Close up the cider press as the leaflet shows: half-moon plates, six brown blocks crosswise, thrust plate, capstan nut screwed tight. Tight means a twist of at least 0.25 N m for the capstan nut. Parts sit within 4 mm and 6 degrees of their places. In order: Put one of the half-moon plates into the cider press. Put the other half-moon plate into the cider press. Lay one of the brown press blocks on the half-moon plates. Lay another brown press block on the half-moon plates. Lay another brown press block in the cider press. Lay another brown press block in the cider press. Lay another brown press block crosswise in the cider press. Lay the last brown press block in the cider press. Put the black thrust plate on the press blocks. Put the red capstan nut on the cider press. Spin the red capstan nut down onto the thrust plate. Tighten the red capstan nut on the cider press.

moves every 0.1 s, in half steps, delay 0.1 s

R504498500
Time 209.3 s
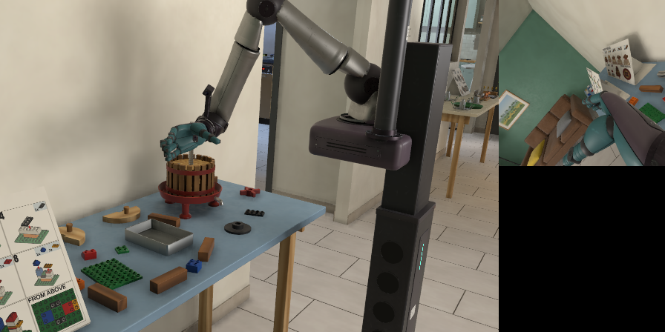C515 R469570552534508406406505466096t515488623i521606624m504606625r487607622l472604602e510488596

Rm500498500
Ri498500500m500481499r500489501l500498501
Ri496500500m500456485r500458494l502476507
Ri495500500m502445462r502437467l506446496
Rm502458456r503449447l507439468
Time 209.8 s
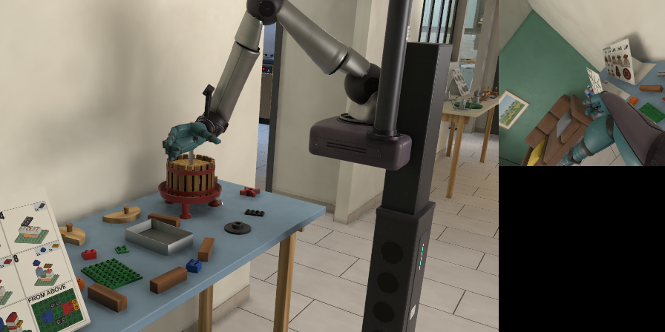C515 R470570552534508406406505466086t515488623i518605624m504573618r487578620l473590608e510487596

Ri498500500m502482469r502476456l505461455
Rl501489465
Rm500499494r500500496l500501483
Rm500500495r500500498
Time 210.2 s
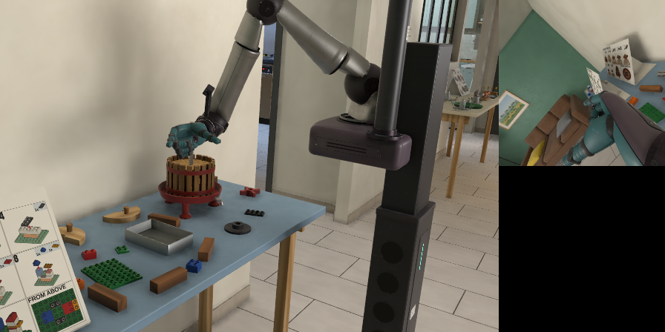C515 R470570552534508406406505466072t515488623i516605624m506544579r490539570l478539564e511487596

Rr500501496l501500497 B500504500
B500515500
Rr500500498 B500529499
Rr500500499 B500541499
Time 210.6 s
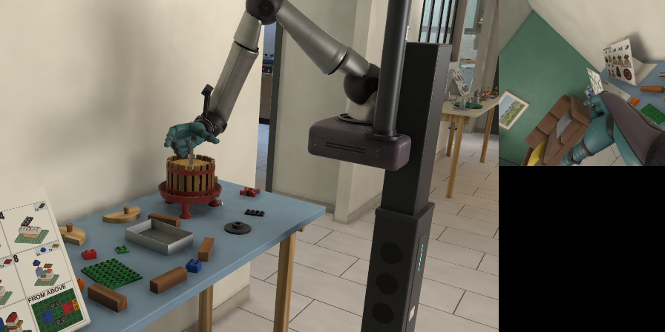C515 R468570550534508406406505466072t515488623i516605624m506544574r490540567l479539560e509488594

B500550499
R500500498 B500554499
B499554499
B499548499
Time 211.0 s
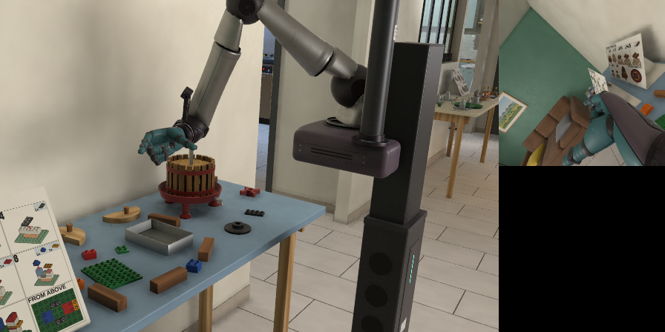C515 R455570531534508406406505466072t515488623i516605624m506544574r490540566l479539560e498488578

B500539499
B500527500
B500513500
hold
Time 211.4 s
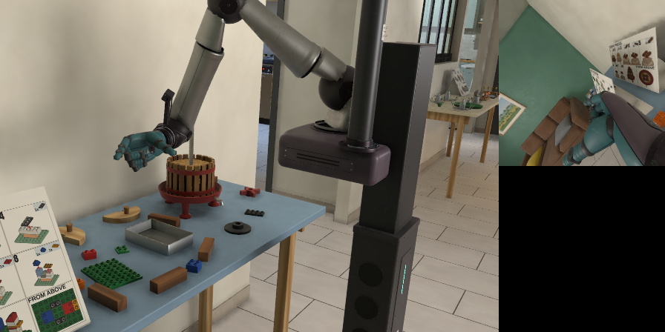C515 R447570519534508406406505467072t515488623i516605624m506544574r490540566l479539560e489487564

hold
hold
hold
hold
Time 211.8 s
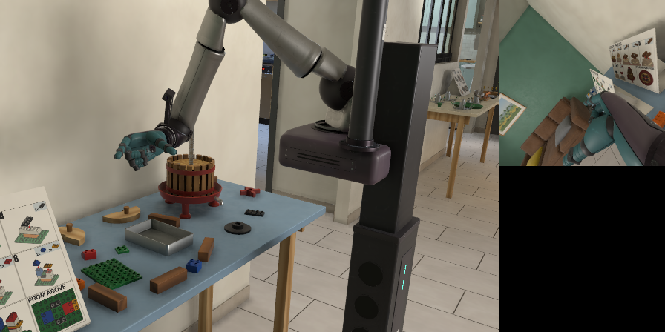C515 R447570520534508406406505467072t515488623i516605624m506544574r490540566l479539560e488487563

hold
hold
R493506514504514500500t500503501i500497501
R485516527510528498500t500512501i500489501
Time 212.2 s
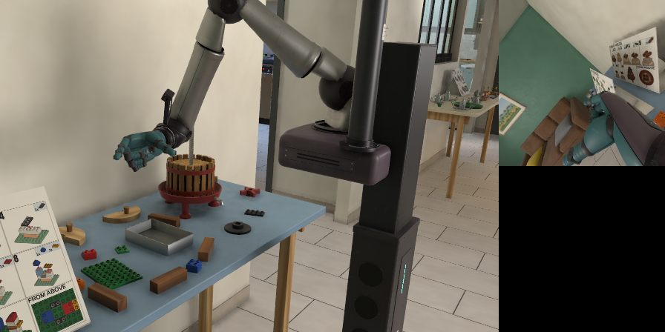C515 R447570519534508406406505467072t515488623i516605624m506544574r490540566l479539560e488488563

R478522537514540499500i500489501
R478524539516544497500t500513500i500487500
R480522537516544497500t500511500i500487500
R480520535514544497500t500513500i500487500
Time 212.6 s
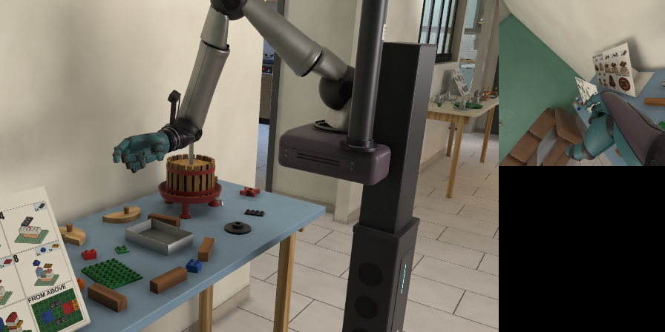C515 R443574524515514402401508486053t515500624i516593625m506544574r490540566l479539560e490486564

R482520533514544497500t500514500i500487500e513486485
R480520533514544497500t500512500i500489500
R480520533516544495500t500509500i500495500
R480522533516544495500t500502500i500496500
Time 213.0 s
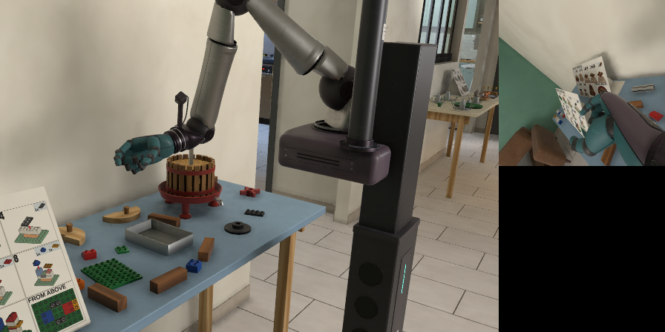C515 R437578531487524404402510516026t515518624i516575625m506544574r490540566l479539560e492483562

R480522533514544493500t500502500i499498500
R480522533514544493500t500502500i500496500
R478520533514544493500t501514497i501486497m500500498r500501498l500500498e516494461
R478522533516544493500t500506499i500494499m500500499r500500499l500500499e514498459
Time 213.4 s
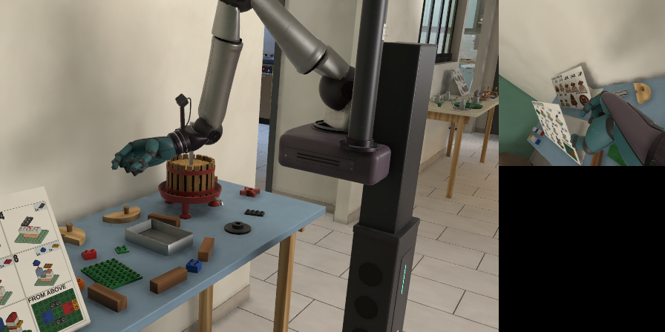C515 R432583537464533413410512541021t515521624i515572625m506544574r490540566l479539560e494481559

R476522533516544493500t499498500i499503500m500500501r500500501l500500501e514500457
R474524535514544493500i499508502r500500501l500500501e512504457
R472524537514544493500t500495501m500500501
R470526539514544491500
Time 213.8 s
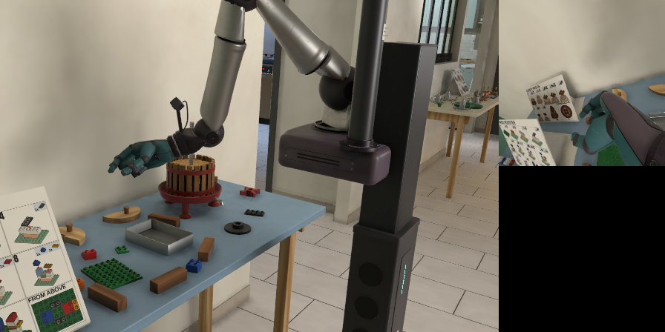C515 R427587543445542428424511564020t515522624i515571625m506543574r490540566l479539560e496481552

R468528539514544491500
R466530540513544489500
R462532544513544489500
R458536550513544489500
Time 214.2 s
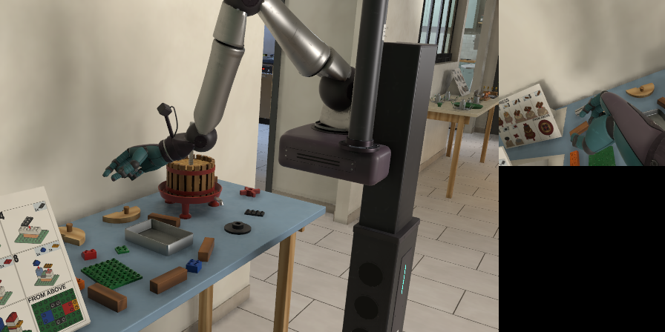C515 R420593551432551448443509582021t515522624i515572626m506543574r490540566l478539560e497483545

R451540556515544489500
R445544561513544489500e491568435
R437550569513544489500e485582437
R430554575511540488500e476594451
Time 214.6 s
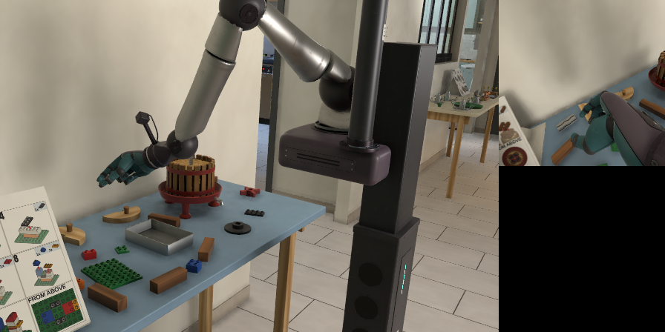C515 R411600562425559470467505594021t515522624i515572626m506543574r490540566l478539560e496491536

R428558581509534488500
R426560585508528490500
R426562589506522492500
R426564589504518494500
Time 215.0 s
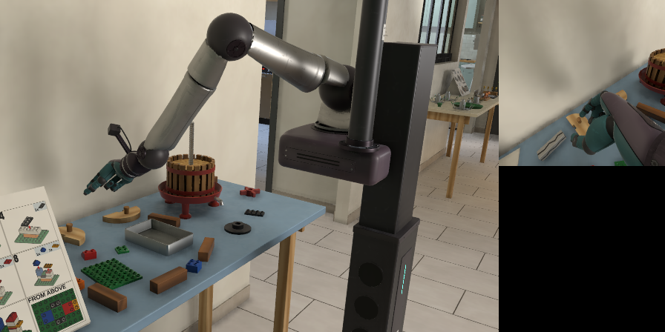C515 R398611576425565489486501599021t515522624i515572626m506543574r490540566l478539560e491507531

R430568587502512496500
R438570579502508498500
R457570558e463584556
R476566533e478574535
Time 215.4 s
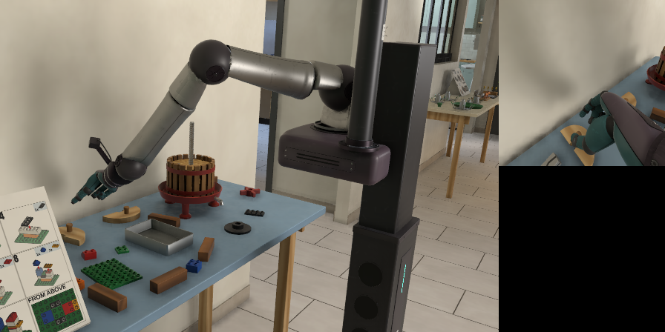C515 R386623590426567495493500600021t515522624i515572626m506543574r490540566l478539560e481521543

R493546514
hold
hold
hold
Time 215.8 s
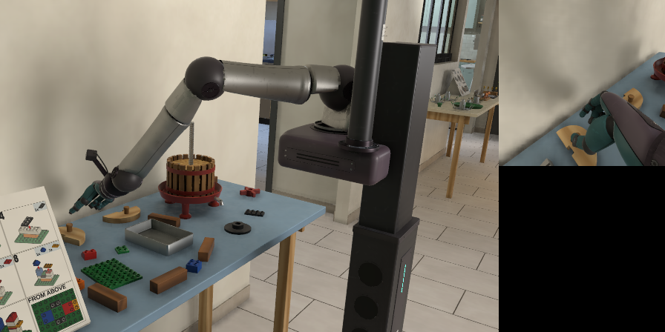C515 R384631593426567495493500600021t515522624i515572626m506543574r490540566l478539560e478531547

hold
hold
R504496502
hold
hold
R504496500
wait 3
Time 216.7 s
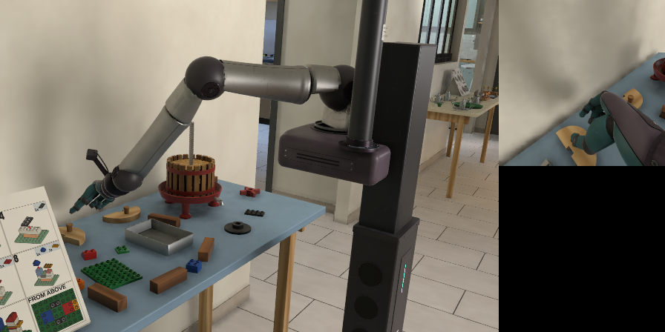C515 R384630593426567495493500600021t515522624i515572626m506543574r490540566l478539560e478530547

R492520496500498500500
R481542489500496500500
R481558489
R486556491t500505500i500495500
R496544498500498502500t500505499i500495499m500500499r500500499
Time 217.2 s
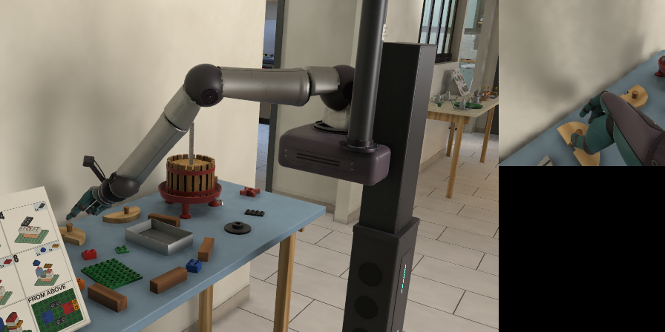C515 R381636592426567494492500600021t515522624i515572626m506543574r490540566l478539560e477536550

R500534498t500504500i500496500m500501500r501500500
R502520500t500503499i500496499m500501500r500500499
Rt500500501i500499500m500500501r500500501
Rt500502500i500496499m500499500r499500500
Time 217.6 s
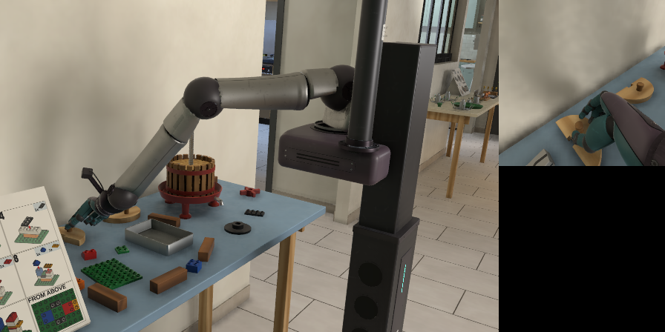C515 R380643591426567494491500600014t515526624i515567625m506544574r490540566l478539560e477543552

Rt500498500i500501500
Rt500499500
Rt500499500
Rt500504500i500497500
hold
Rt500504500
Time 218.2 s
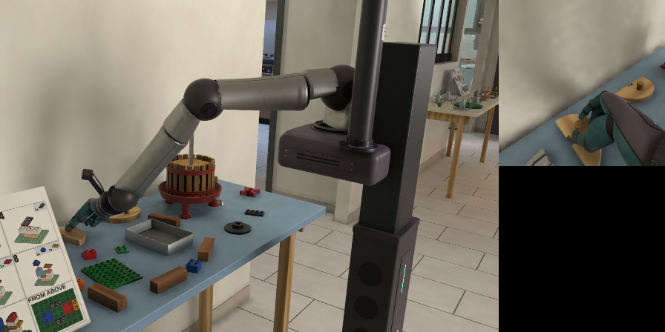C515 R380644591426567493491500600011t515528624i516565625m506543574r490540566l478539560e477543552

Rt500504500i500497500
Ri500497500m500501501
Rt500501500i500497500
Rt500498500i500496500
Rt500502499i500498499
Rt500507498i500495498m500500498r500500498l501500498
Rt500512497i501491497m500500497r500500497
R504494500t501511497l501500497
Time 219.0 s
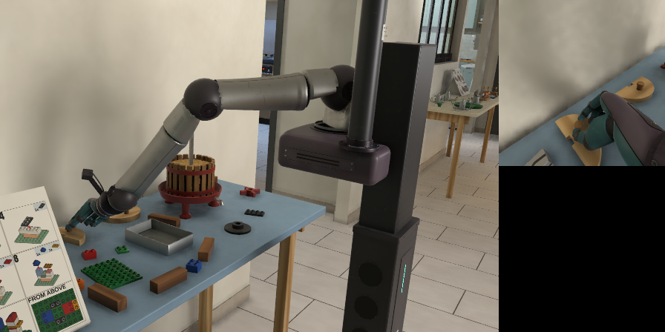C515 R380644591426567493491500600006t515531624i516561625m506544574r490540565l479539559e477543552

R502488500m500500497r500500497
R502476500i502491497m500500497r500500497l501500497
R502460500m500500497e503468488
R504446500m500500497r500500497l500501498e503454486
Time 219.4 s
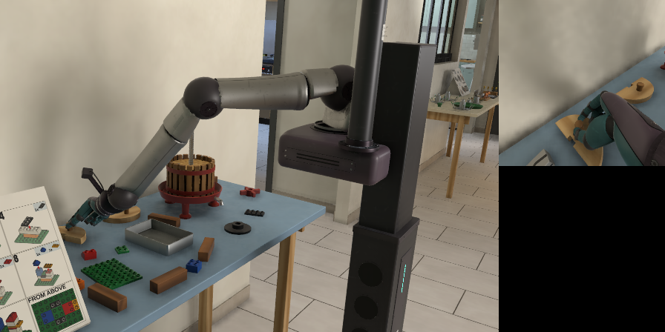C515 R380643591426567493491500600004t515533624i516560625m506544571r490540562l479539556e477542551

R504434500m500500497l500500498
R504442502m500500497r500501497l500500498
R502462502m500500497l500501498
hold
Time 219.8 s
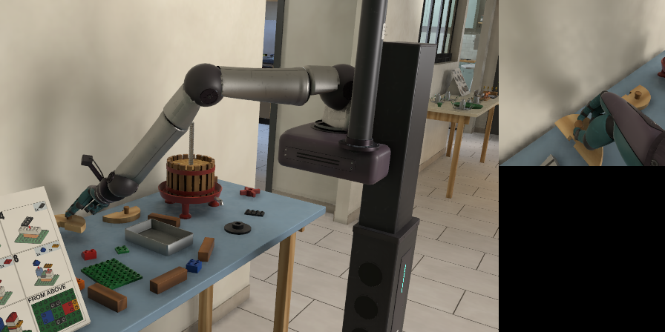C515 R380633591426567493491500600004t515533624i516560625m506544567r490540559l479540553e477534549

R502494500m500500497r500501499l500501499
hold
hold
R508484508500492500500t502510498m500501499r500501499l500501499
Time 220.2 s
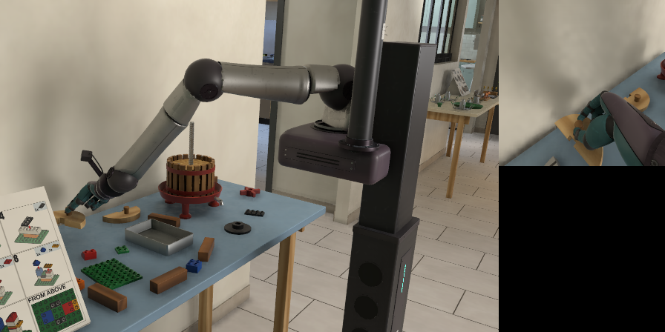C515 R380631591426567493491500600004t515533624i516560625m507544564r490541557l478541552e477532549

R513470517500484500500
R519460525500478498500
R523458529500476498500
R522458533500474498500
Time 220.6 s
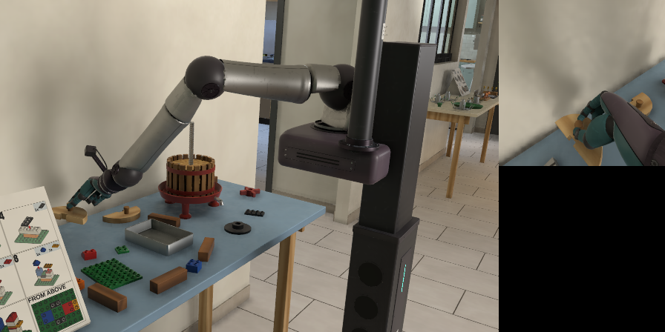C515 R381628593426567489485500599005t515533624i516560625m507545563r490542556l478542551e479530546

R521458531500472498500
R521454529502466500500
R525444529502460500500
R526436535500454502500
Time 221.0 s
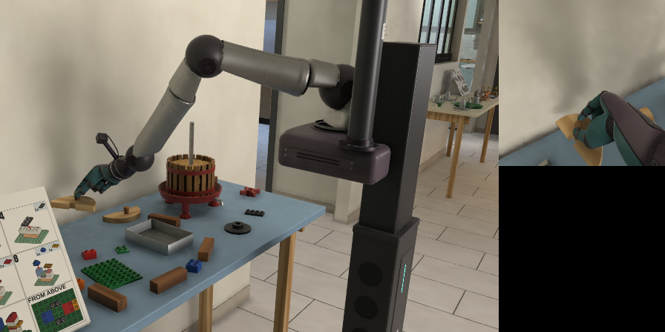C515 R385621598430568477468499595005t515533624i516560625m507545563r490542556l478542551e477517558

R526432537500450502500
R528432541500450502500
R530432543500450502500
R534432548500450502500
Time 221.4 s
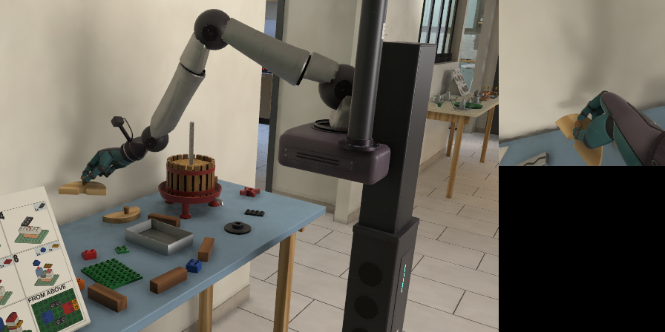C515 R389610604438568460444498583005t515533624i516560625m507545563r490542556l478542551e480503584

R536432552500450504500
R541432560502452504500e572472630
R545434570502452504500e565480601
R554440581502452502500e554486577
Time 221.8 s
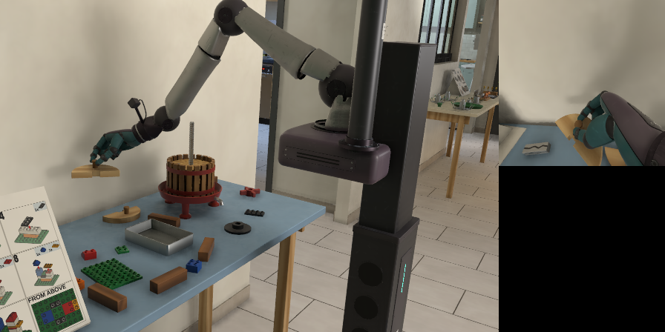C515 R395599611451567445424497564005t515533624i516560625m507545563r490542556l478542551e491495610

R564450589502452500500t503510497r499501499
R573464600504454498500
R581478606504458498500
R583490610506462498500
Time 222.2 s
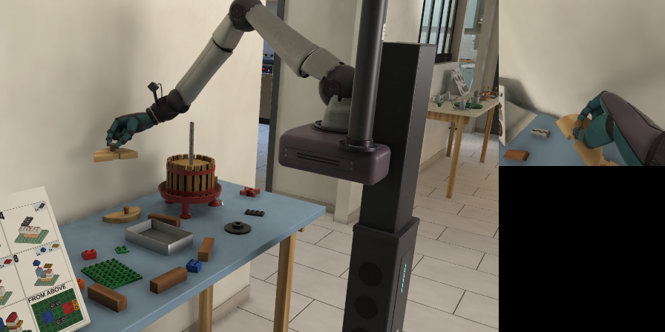C515 R405590625467568435409495541005t516533624i516560625m507545563r490543556l478542551e499493621

R585496610508468498500
R585498610508474498500
R585498608508480498500
R585498608508484500500
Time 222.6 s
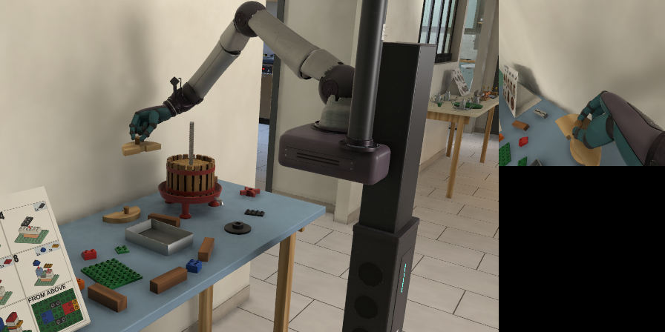C515 R420589644481571432403495522005t517533624i516560625m507545563r489543556l478542551e503497629

R583498608506488500500e535534554
R585504598504492500500
R586514584
R577524556502498500500
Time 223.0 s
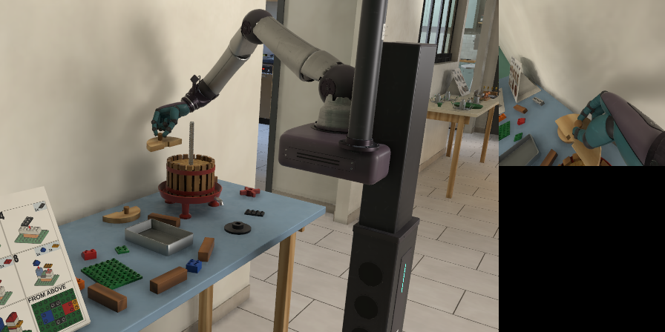C515 R434589663486574434401494514005t517533624i516560625m507545563r489543556l478542551e508502637

R561532521
R540530498
R522520491
hold
